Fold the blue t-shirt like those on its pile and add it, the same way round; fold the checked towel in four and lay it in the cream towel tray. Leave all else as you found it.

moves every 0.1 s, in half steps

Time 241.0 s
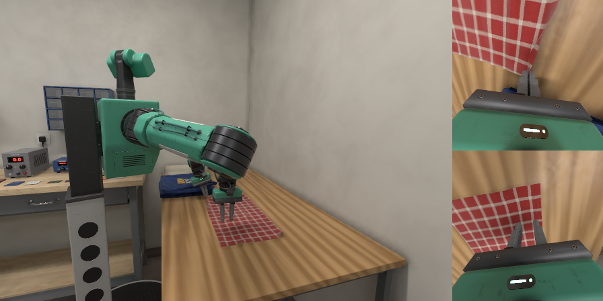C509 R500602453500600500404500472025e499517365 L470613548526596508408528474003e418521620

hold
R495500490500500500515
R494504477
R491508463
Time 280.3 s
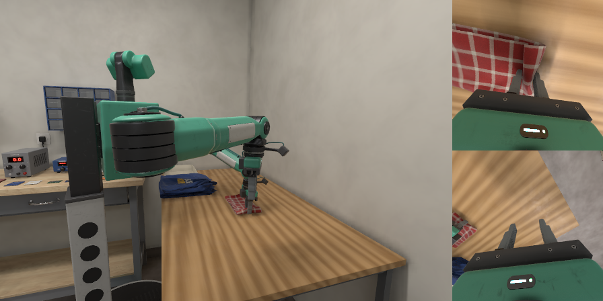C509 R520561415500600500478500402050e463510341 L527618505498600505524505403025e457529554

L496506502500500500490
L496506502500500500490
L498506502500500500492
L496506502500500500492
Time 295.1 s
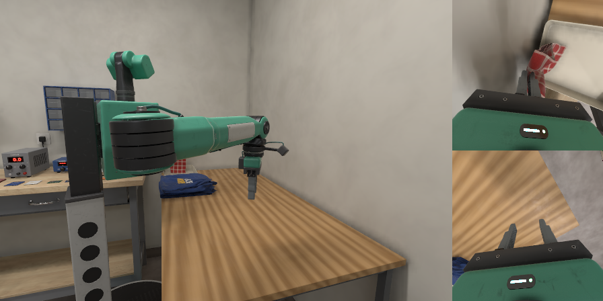C509 R520561415500600500478500402050e463509341 L397563701488590542525543413004e322504633

hold
hold
hold
L498492500
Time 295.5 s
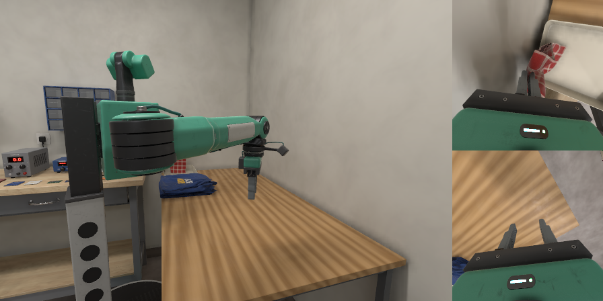C509 R520561415500600500478500402050e463509341 L397562701488590542525543413004e322504633

L498488502
L498484504
L498480504
L496478504
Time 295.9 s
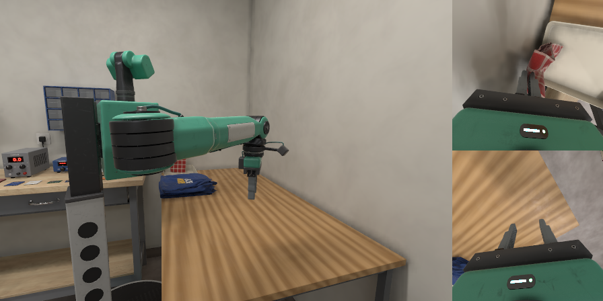C509 R520561415500600500478500402050e463509341 L396559702488590542525543413004e322504633

L496478504
L496480504
L498484504
L498488502
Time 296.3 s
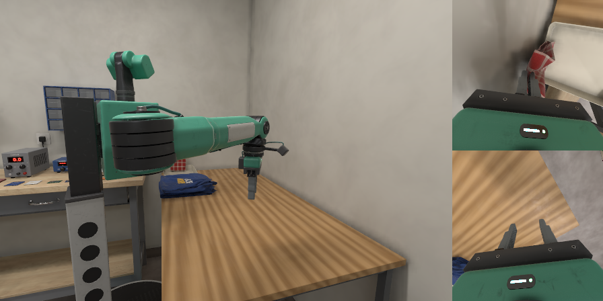C509 R520561415500600500478500402050e463509341 L396556704488590542525543413004e322503633

L498490500
hold
hold
hold
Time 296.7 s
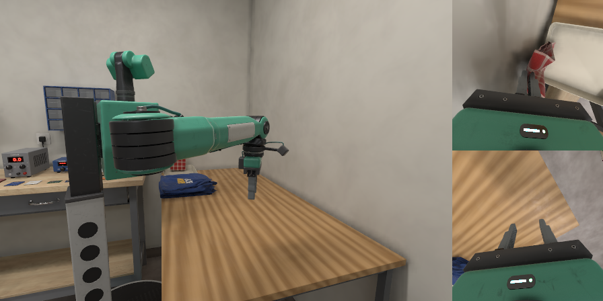C509 R520561415500600500478500402050e463509341 L396555704488590542525543413004e323503633

hold
hold
hold
hold
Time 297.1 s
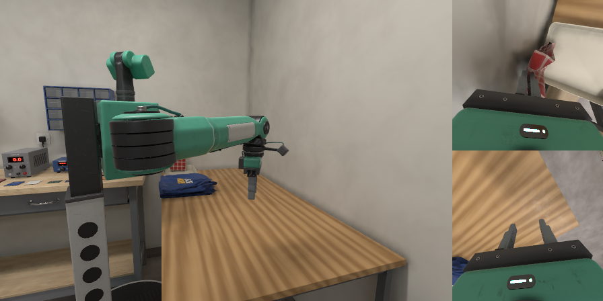C509 R520561415500600500478500402050e463509341 L396555704488590542525543413004e323503633

hold
hold
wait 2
L500504498
L500512498
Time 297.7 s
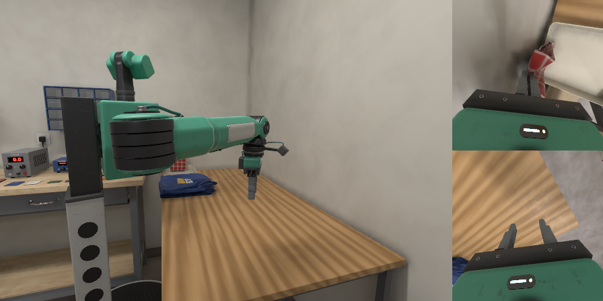C509 R520561415500600500478500402050e463509341 L396555704488590542525543413004e323503633

L500522494
L501526488e502496500
L504520478
L508510471
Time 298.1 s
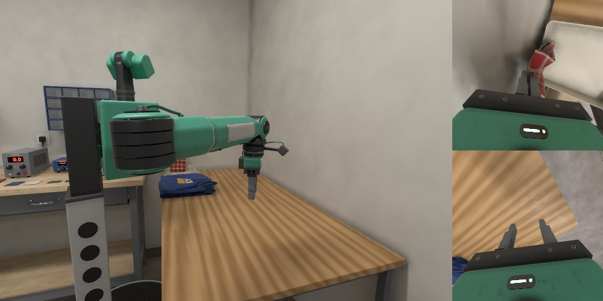C509 R520561415500600500478500402050e463509341 L397561701488590542525543413004e322503632

L509506467
L509506467
L507508466
L507512466
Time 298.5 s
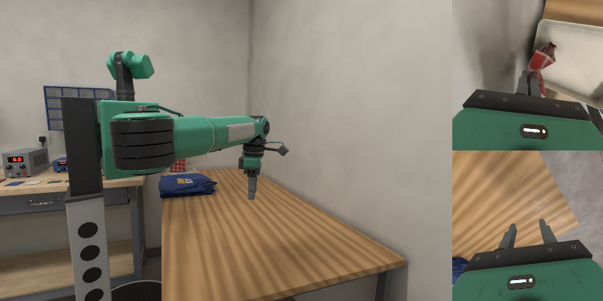C509 R520561415500600500478500402050e463509341 L399563694488590542525544414004e321504632

L506514468498500500500
L506518470
L506518472498500498500
L506518472498500498500
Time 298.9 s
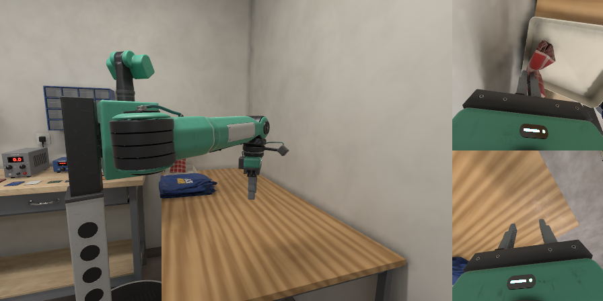C509 R520561415500600500478500402050e463509341 L400567688488591541525542413004e321505632

L506518474
L504518480498500500500
L503514486
L503508490498500500500
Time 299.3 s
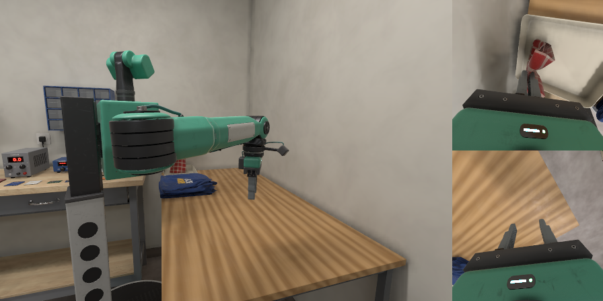C509 R520561415500600500478500402050e463509341 L402571684488591540526541413004e321505632

L500502494
hold
R498498498
L498498498
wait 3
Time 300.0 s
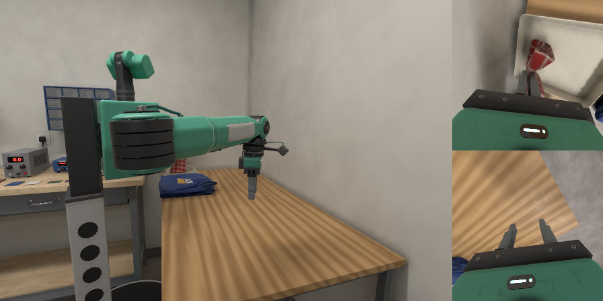C509 R520561415500600500478500402050e463509341 L402571683488591539525541412004e321505632

L501504492
L503512484498500498500
L506522476496500498500
L506528470
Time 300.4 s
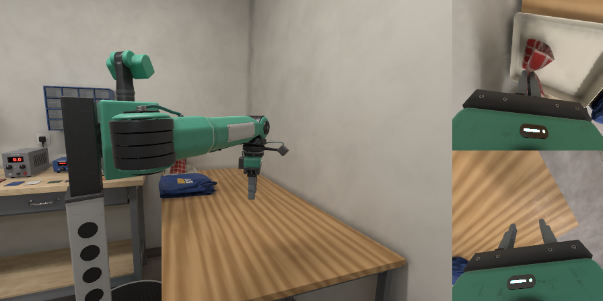C509 R520561415500600500478500402050e463509341 L403575680489592537526539412004e321506632

L508532469496502500500
L506532468494500498500
L506532468494500498500
L508532469496500498500
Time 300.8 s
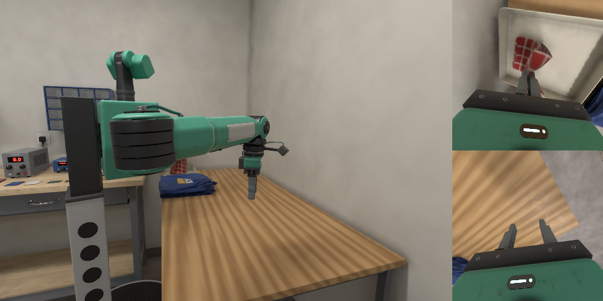C509 R520561415500600500478500402050e463509341 L405582673490594534526535410004e322506633

L508532471496500500500
L508532471494500498500
L506534470494500498500
L506534470494500498500
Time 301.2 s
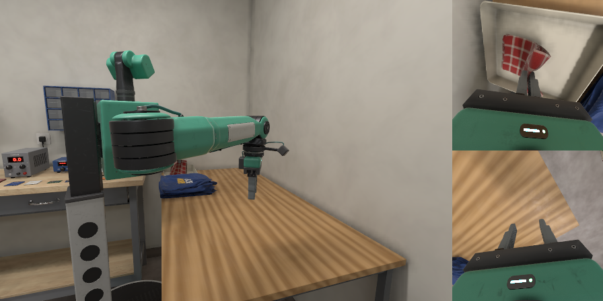C509 R520561415500600500478500402050e463509341 L407590667491595530526532409004e324507633

L506536470494500498500
L506534472492500497500
L506536472492500497500
L506536472492500497500
